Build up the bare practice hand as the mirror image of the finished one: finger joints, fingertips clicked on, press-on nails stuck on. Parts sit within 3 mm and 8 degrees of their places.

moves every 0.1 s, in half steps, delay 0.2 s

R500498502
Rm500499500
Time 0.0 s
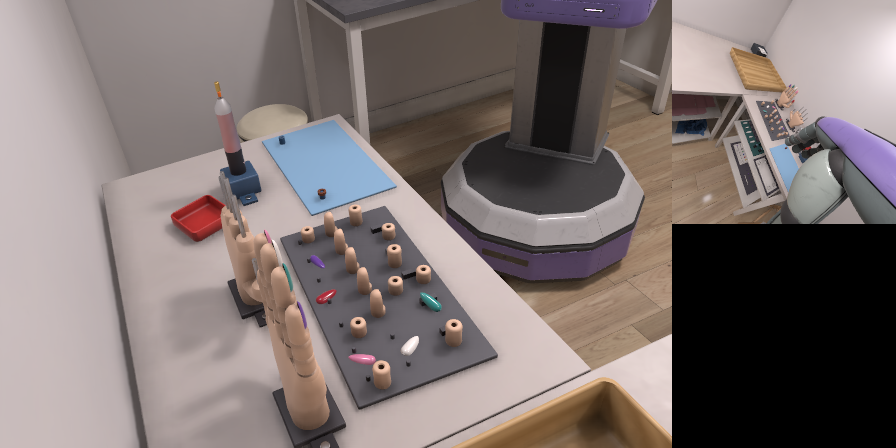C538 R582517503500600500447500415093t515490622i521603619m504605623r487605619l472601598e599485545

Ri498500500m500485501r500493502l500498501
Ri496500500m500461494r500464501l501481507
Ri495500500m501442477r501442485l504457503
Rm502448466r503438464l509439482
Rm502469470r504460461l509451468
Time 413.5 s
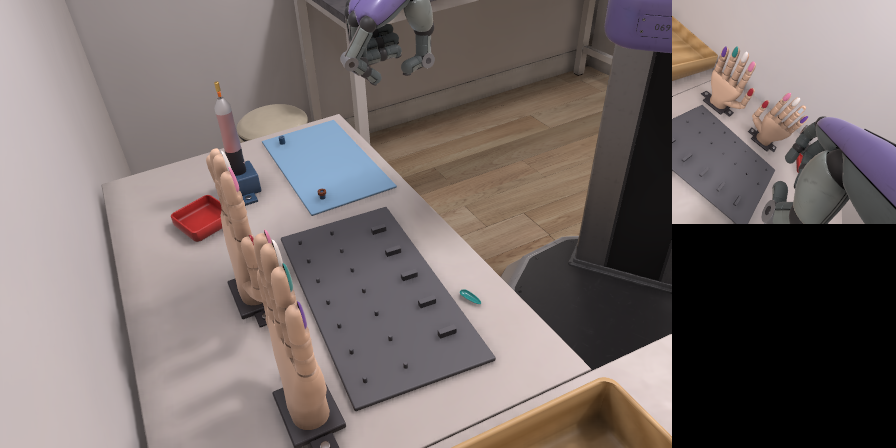C538 R511574407500600500408500461010t517528604i518568605m506537586r492531579l482532571e556529434

hold
hold
hold
hold
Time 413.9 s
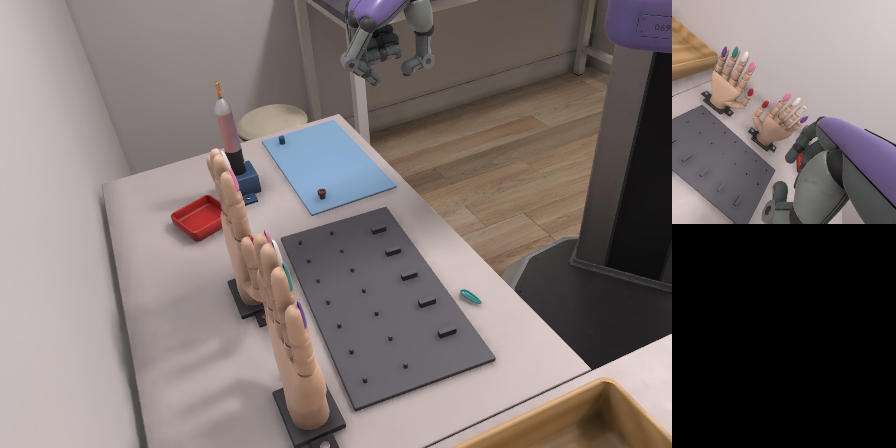C538 R511575407500600500408500460010t517528604i518568605m506537586r492531579l482532571e556529434

hold
hold
hold
hold
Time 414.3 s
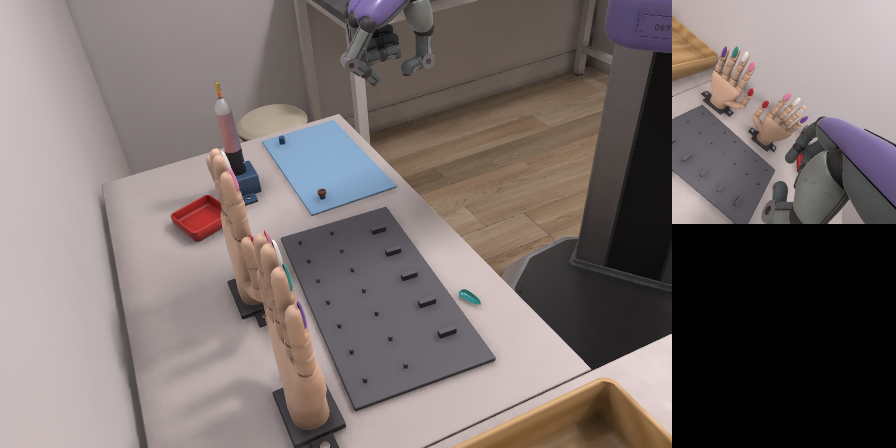C538 R511575407500600500408500460010t517528604i518568605m506537586r492531579l482532571e556529434

hold
hold
hold
hold
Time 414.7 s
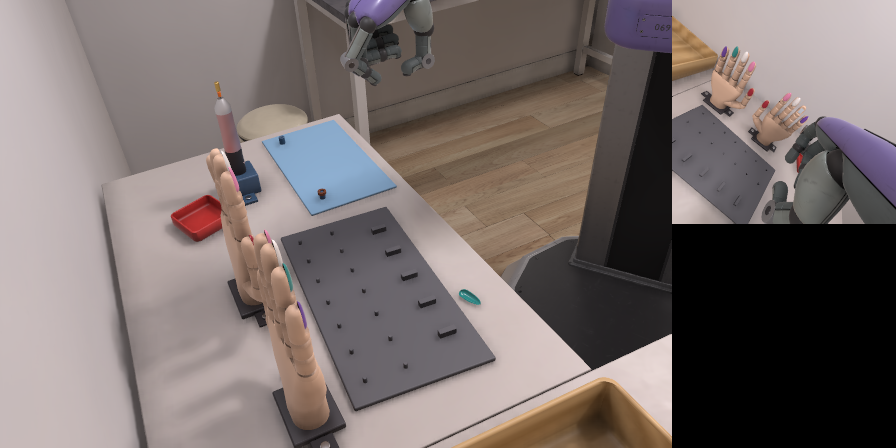C538 R511575407500600500408500460010t517528604i518568605m506537586r492531579l482532571e556529434

hold
hold
hold
hold
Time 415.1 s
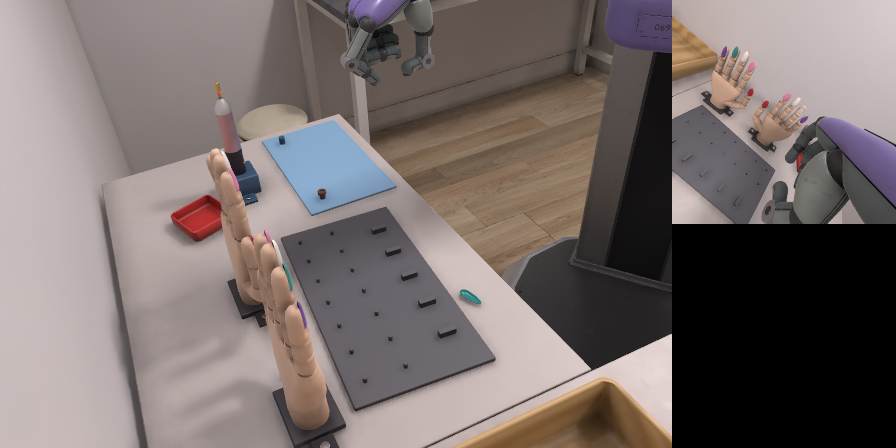C538 R511575407500600500408500460010t517528604i518568605m506537586r492531579l482532571e556529434

hold
hold
hold
hold
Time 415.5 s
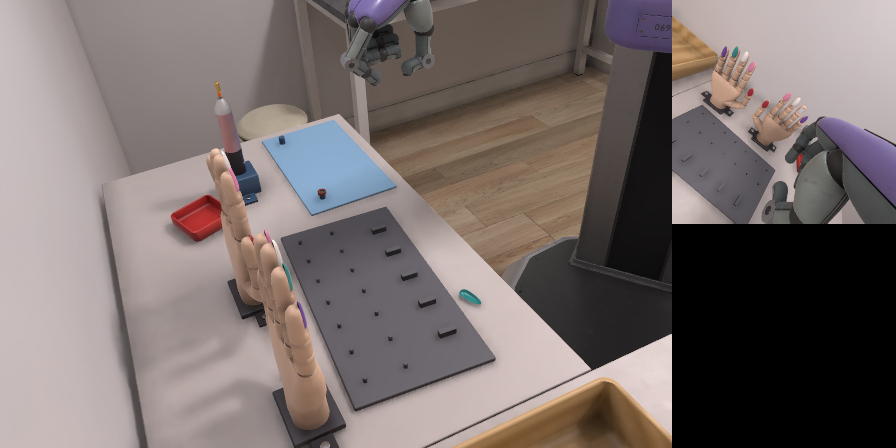C538 R511575407500600500408500460010t517528604i518568605m506537586r492531579l482532571e556529434

hold
hold
hold
hold
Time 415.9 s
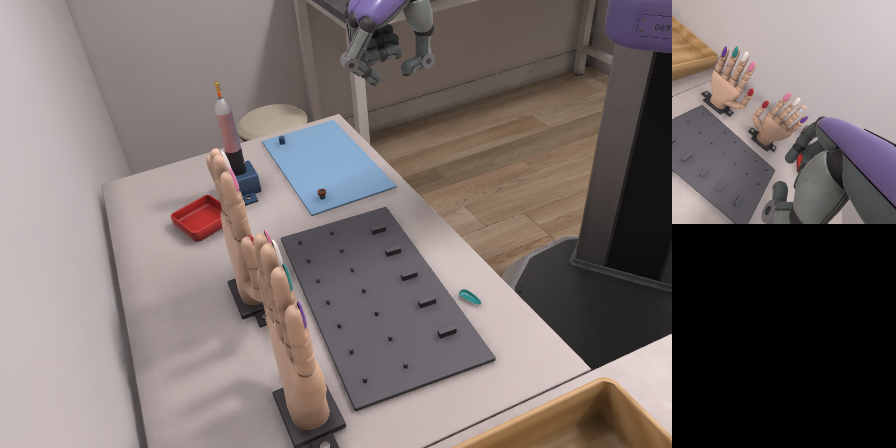C538 R511575407500600500408500460010t517528604i518568605m506537586r492531579l482532571e556529434

hold
hold
hold
R507500495500500498500t500497500i500502500
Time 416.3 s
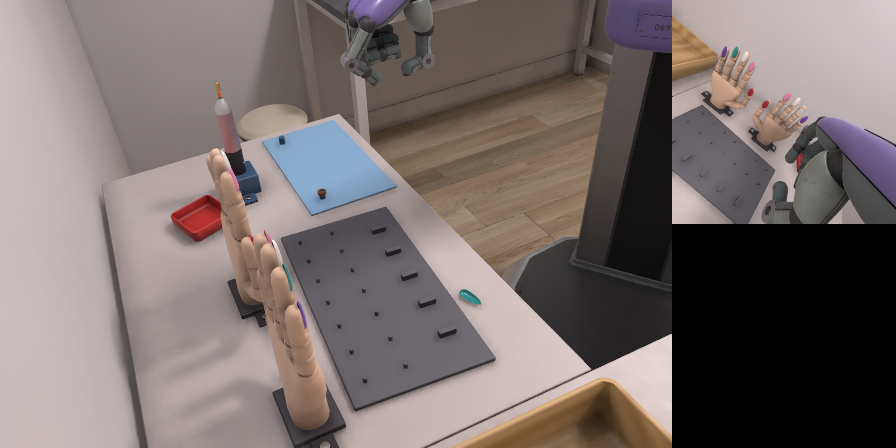C538 R511575407500600500408500460010t517528604i518568605m506537586r492531579l482532571e556529434

R514504486499498496500t499494501i499506500
R526520476499494494500t499491502i499509500
R535542467497490491500t498489504i498510503
R545564456498488490500t498489506i498511508
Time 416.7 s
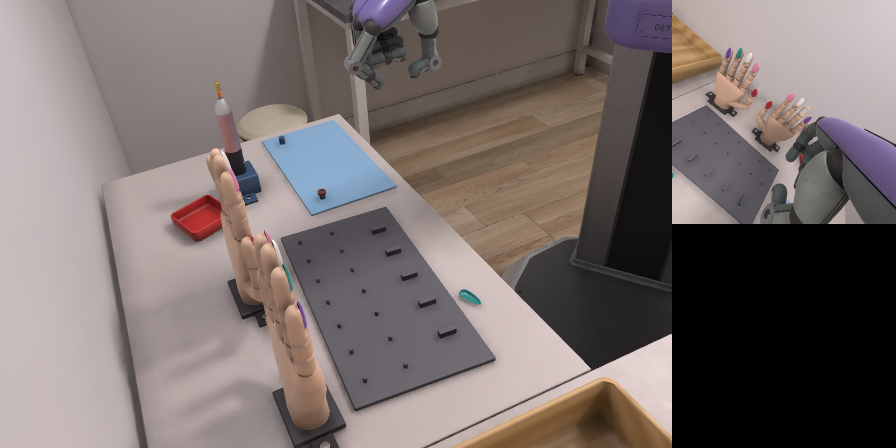C538 R513575405502600499409501460016t517524604i517572605m506537586r492531579l482532571e557530433

R548578451496486487500t499488511i499511512
R550586449496484487500t499491512i499507513
R550590449496484487500t500495509
R550592451496484485500i500503504
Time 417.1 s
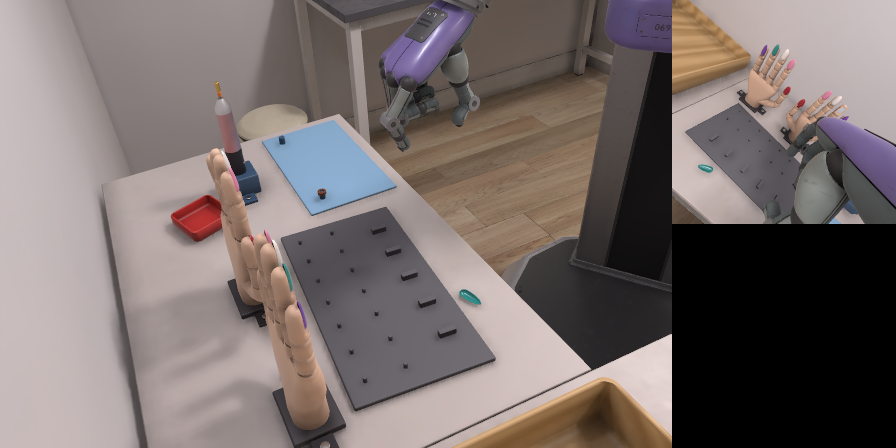C538 R523589396510600498413508452037t515510614i515586615m506537586r492531579l482532571e560538429

R547590455496484485500t500499502
R540586460496486487500
R533576467496488489500
R522558477497490491500t500499500
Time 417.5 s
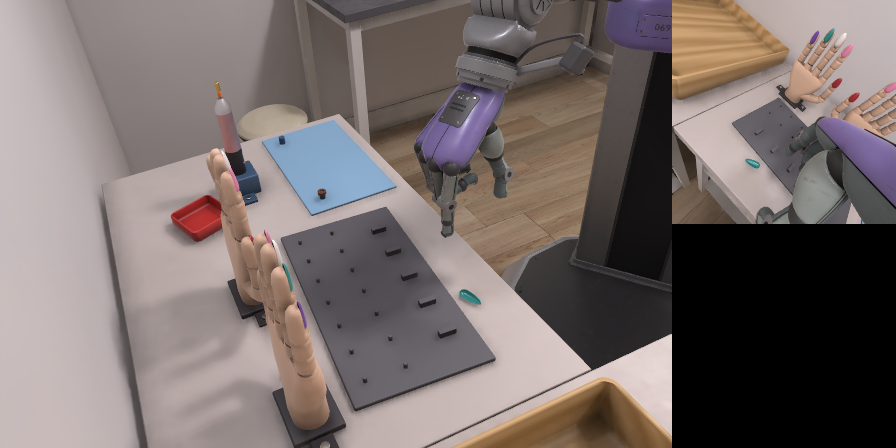C538 R533608386519598498420514442042t515506621i515590622m506537586r492531579l482532571e563552423

R512538490
R505520497498498498500
hold
hold
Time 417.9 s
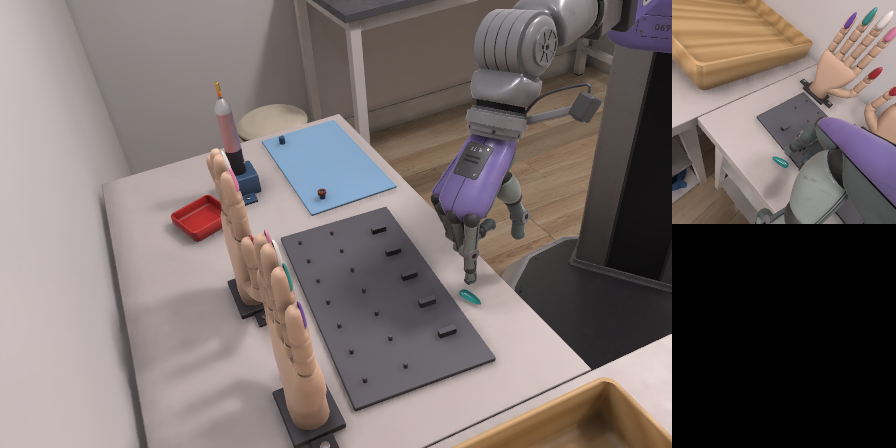C538 R537619381524597498424517437043t515505621i515590622m506537586r492531579l482532571e563562419

hold
R500508502
R498518502500498500500
R498524502
R500522502
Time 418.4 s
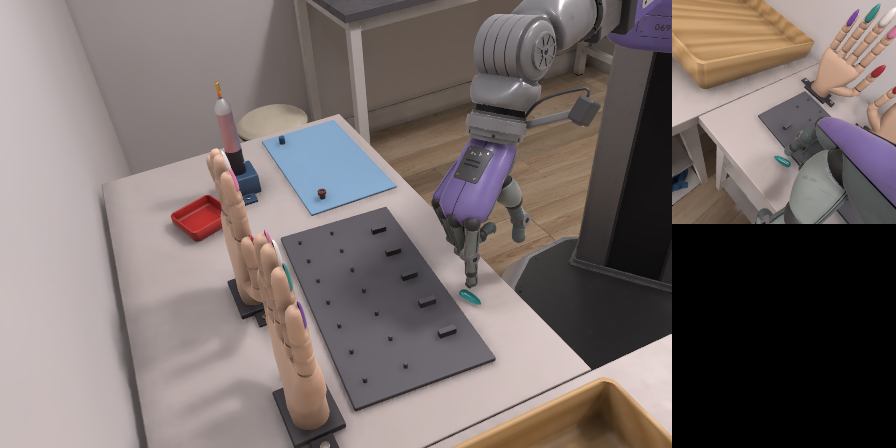C538 R537620381524597497424517437043t515505621i515590622m506537586r492531579l482532571e563564419

R500518502
R500514502
R500510502
R500508500
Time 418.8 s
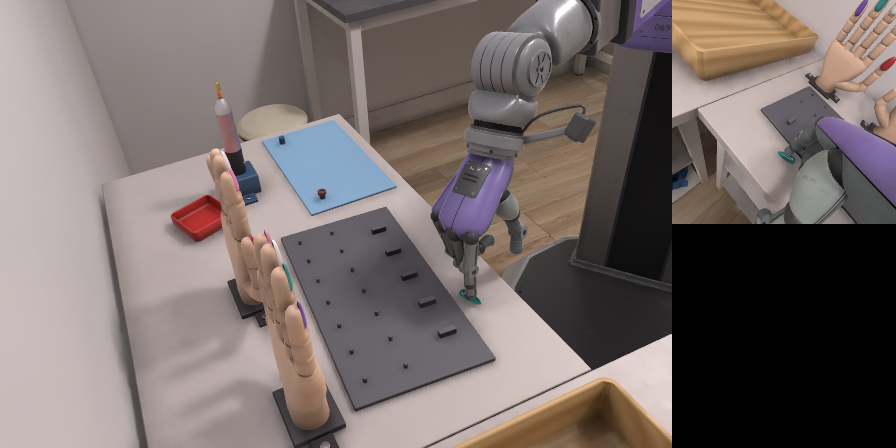C538 R537625381524597498425517436043t515505621i515590622m506537586r492531579l482532571e562568419

R504506499
R511502496
R519502493i500499500
R524502489i500498500
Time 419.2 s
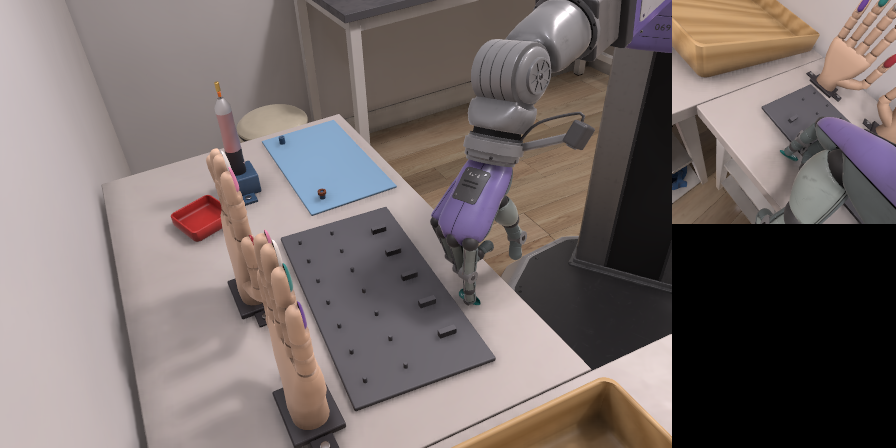C538 R537627381524597497425517436044t515505621i515591622m506537586r492531579l482532571e562569419

R526500490
R524500489
R520500491i501498500
R515500492
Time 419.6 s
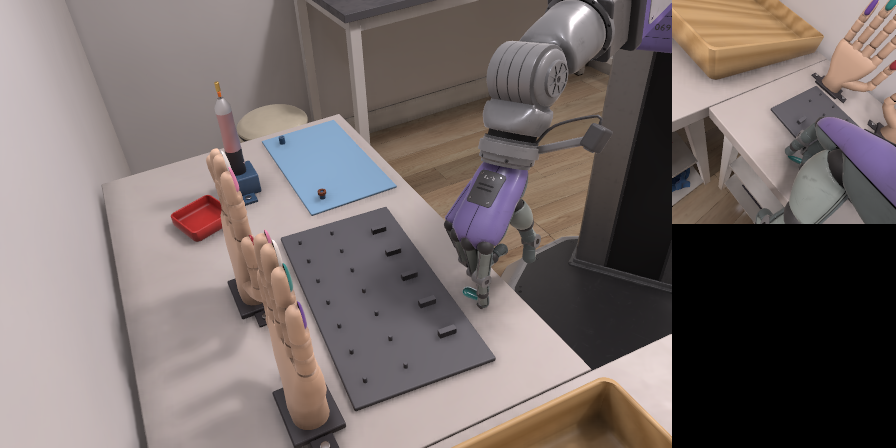C538 R541627379524597497425517436044t515505621i515591621m506537586r492531579l482532571e566569418

hold
hold
hold
hold
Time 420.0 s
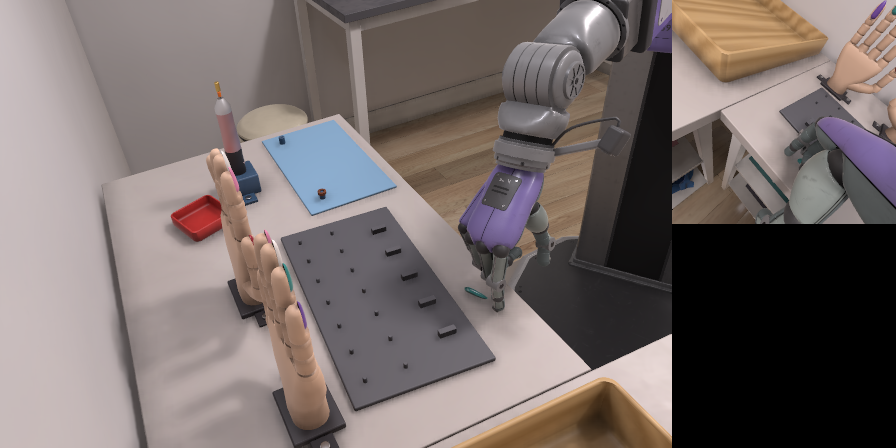C538 R544627378524597498425517436043t515505621i515589621m506537586r492531579l482532571e569569417

hold
R502500500
hold
hold
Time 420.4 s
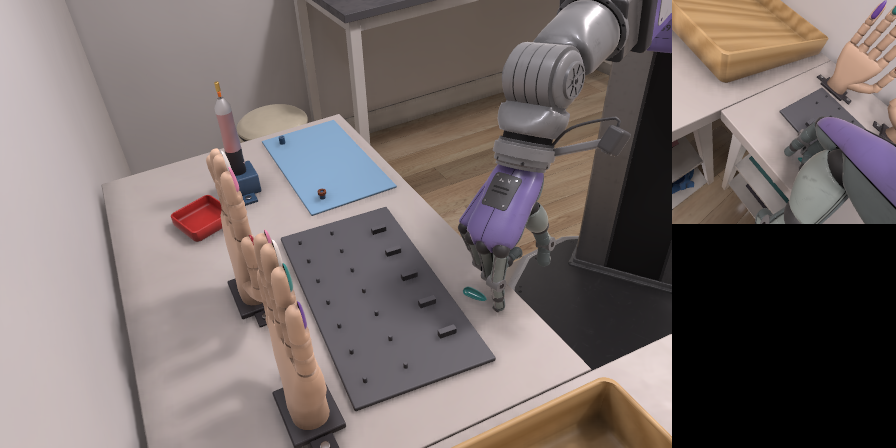C538 R544627378524597498425517436043t515505621i515589621m506537586r492531579l482532571e568569417

Ri500501500
hold
hold
hold
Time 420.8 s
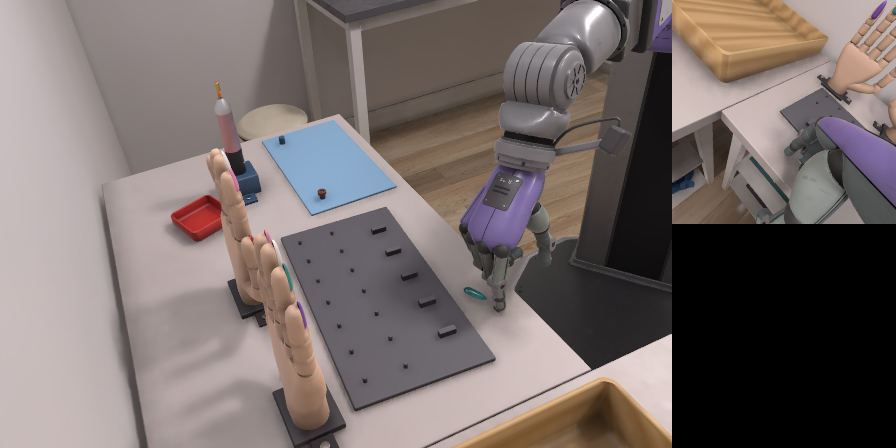C538 R545627378524597497425517436043t515505621i515589621m506537586r492531579l482532571e569569417

hold
R496490501498500500500t500500499i500499498
R490482500496498499500t500505492i500495492
R470486496492494501500t500508487i500492487
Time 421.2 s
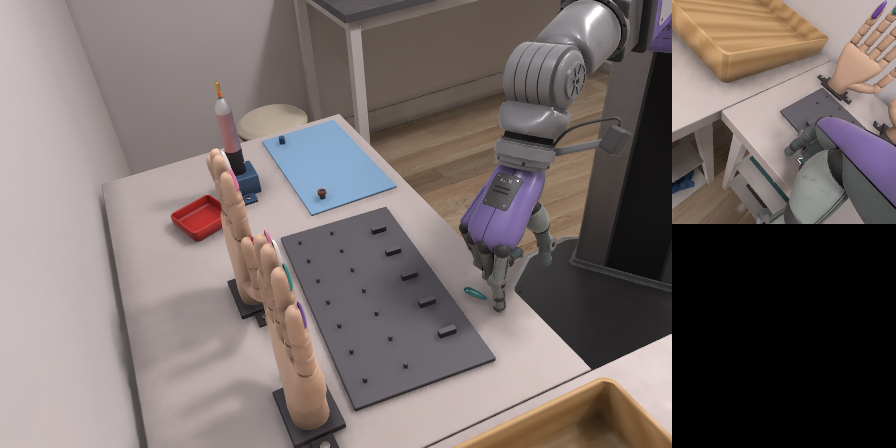C538 R545627378524597497425517436043t515505621i515590621m506537586r492531579l482532571e569569417

R455498493486492500500t501511487i501490486
R451508493486492500500t501510491i502490491
R460512494488492500500t501510495i502490496
R477508494492496501500t501510497i501490499
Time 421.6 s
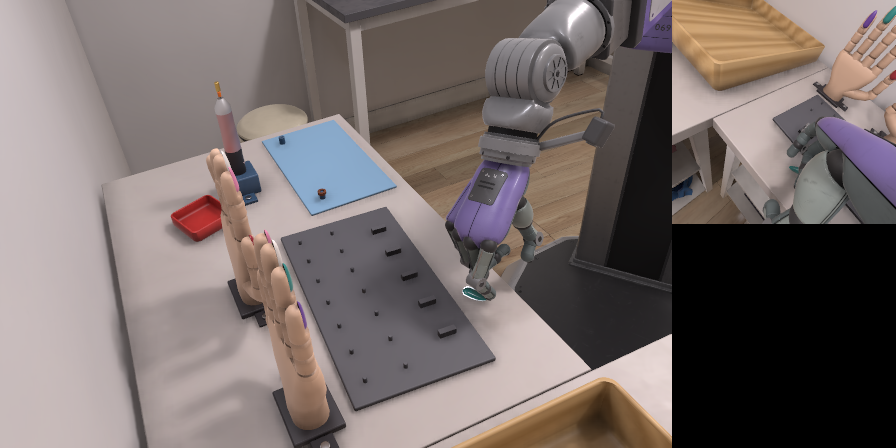C538 R539625376524597493427513433031t516513610i515581610m506537586r492531579l482532571e563569418

Rt501511498i501490499
Rt501509499i501495499
Rt500501499i501495499
Rt500498500
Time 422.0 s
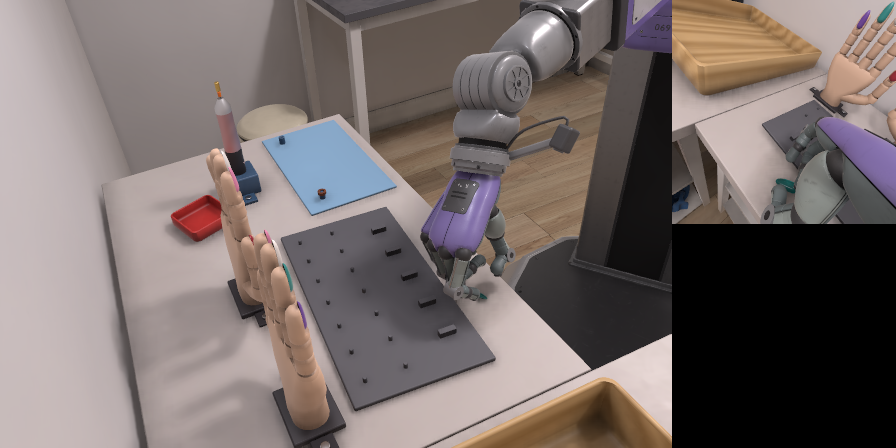C538 R534626375525596488429509430012t517526604i517569606m506537586r492531579l482532571e558571419

Rt500499500
Rt500502500
Rt500501500i500499500r500500499
Rt500501499i500497499m500498497r500499496l501500497
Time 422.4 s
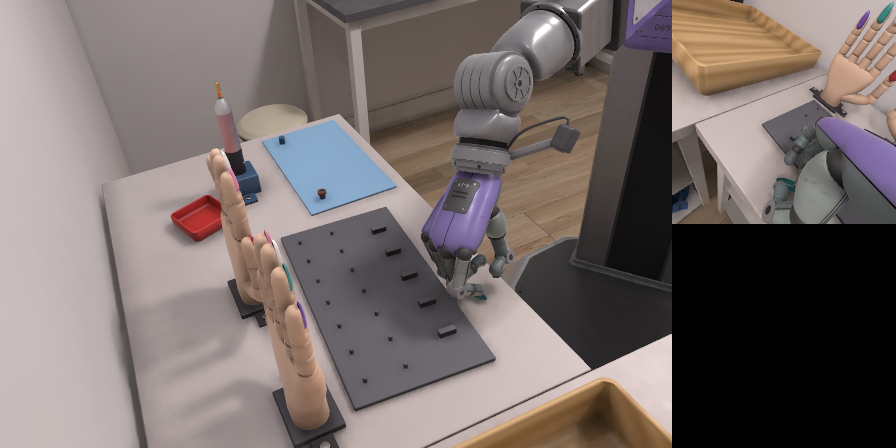C538 R534626375524596488429509430008t517528604i518564605m506537586r492531579l482532571e558571419

Rt500501500i499500500m500500501r500500499l501500500
Rt500503499i500498499m500499499r500499498l501500499
Rt500501501i500502501m500501502r500500501l500501502
hold
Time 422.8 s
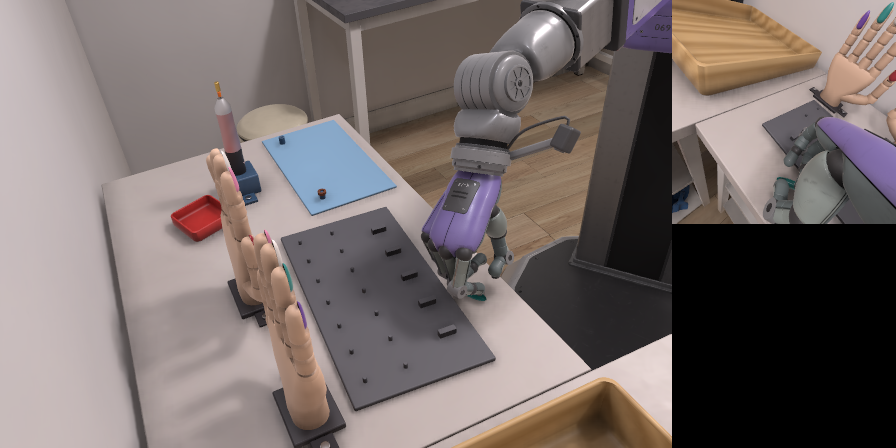C538 R534626375524596488429509430004t517530603i518563604m506536585r492531577l482532569e558571419

hold
hold
hold
hold
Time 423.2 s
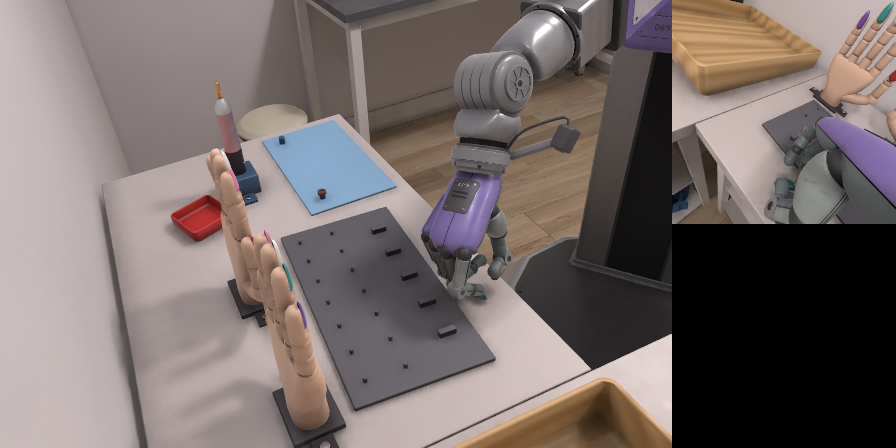C538 R534626375524596488429509430004t517531604i518564605m506536587r492531578l482533570e558571419

hold
hold
hold
hold
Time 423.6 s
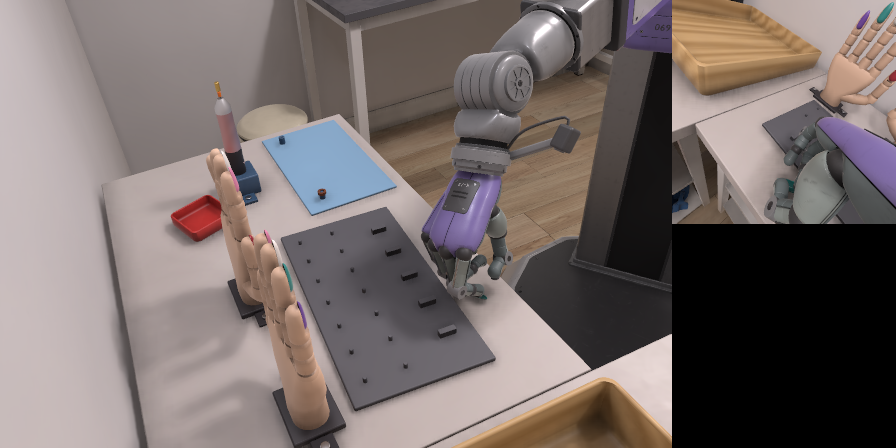C538 R534626375524596488429509430004t517531604i518565605m506536587r492531578l482533570e558571419

hold
hold
hold
hold
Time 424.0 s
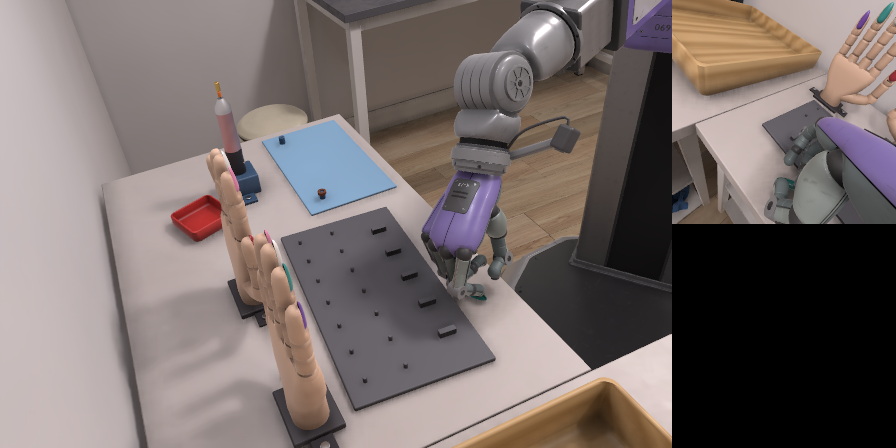C538 R534626375524596488429509430004t517531604i518565605m506536587r492531578l482533570e558571419

hold
hold
hold
hold
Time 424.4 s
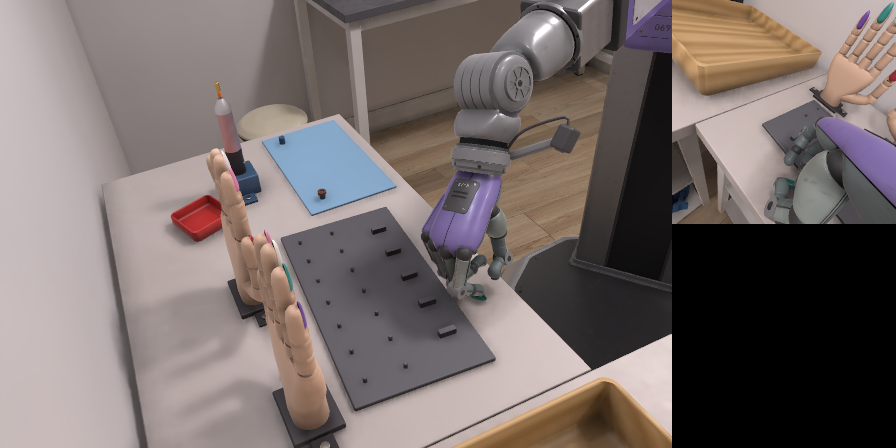C538 R534626375524596488429509430004t517531604i518565605m506536587r492531578l482533570e558571419

hold
hold
hold
hold
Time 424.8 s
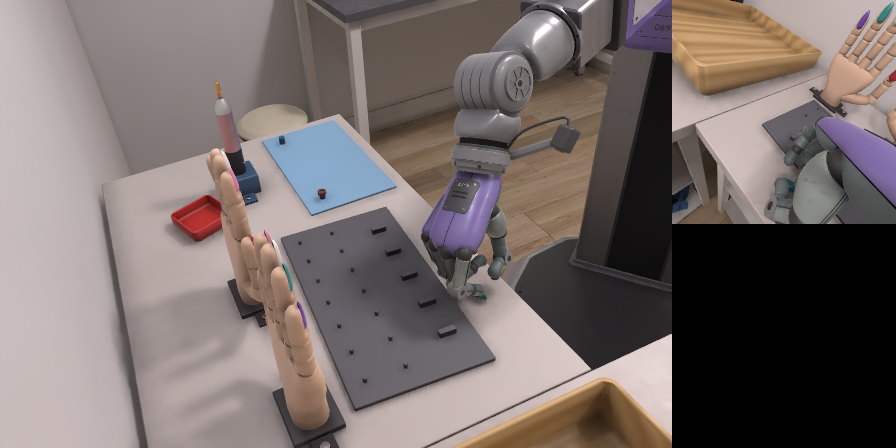C538 R534626375524596488429509430004t517531604i518565605m506536587r492531578l482533570e558571419

hold
hold
hold
hold
